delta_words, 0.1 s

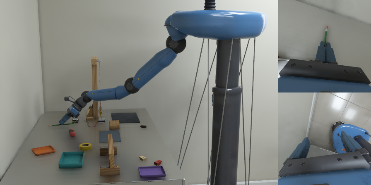R 592 592 2500, 1 100 5, 59 4 -81, 94. L -489 597 2101, -70 69 -18, -25 0 97, 6. Base. Camera 1430, 0 19 98, 100 1 0

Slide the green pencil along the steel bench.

R right 0 L left 2 away 18 cw 9 open 1 B500500500
